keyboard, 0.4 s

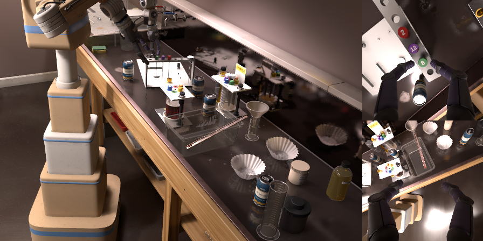R -97 573 1483, 53 82 19, 7 18 -98, 84, tips 0 -51 146, 0 50 146. L -86 850 2214, 19 98 -6, -30 0 -95, 34, tips 0 25 146, 0 -25 147. Base. Camera 1059, 3 50 86, 100 -7 0

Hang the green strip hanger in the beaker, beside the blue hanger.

L> f12 s1
